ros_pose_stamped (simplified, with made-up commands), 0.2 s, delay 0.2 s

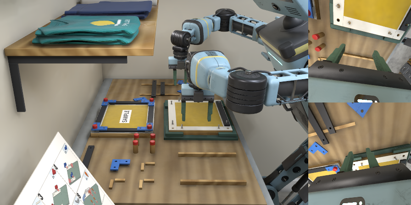R 496 -300 108, -1 2 -100, -100 -1 1, 37. L 457 110 121, 0 0 -100, -100 0 0, 80. Base. Camera 577 1239 655, 3 -92 -39, -100 -3 -1
right_pose: {position: {x: 0.4965, y: -0.3004, z: 0.1079}, orientation: {x: -0.711, y: 0.703, z: 0.010, w: 0.005}}
right_gripper: {position: 0.0368}
left_pose: {position: {x: 0.4571, y: 0.1101, z: 0.1209}, orientation: {x: -0.706, y: 0.708, z: 0.001, w: 0.003}}
left_gripper: {position: 0.0800}
base: {forward: 0.0000, left: 0.0000, turn_left: 0.000}

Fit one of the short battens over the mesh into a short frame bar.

right_pose: {position: {x: 0.5615, y: -0.4005, z: 0.1067}, orientation: {x: -0.711, y: 0.703, z: 0.003, w: 0.001}}
left_pose: {position: {x: 0.4572, y: 0.1101, z: 0.1208}, orientation: {x: -0.706, y: 0.708, z: 0.001, w: 0.003}}
base: {forward: 0.0001, left: -0.0001, turn_left: 0.000}
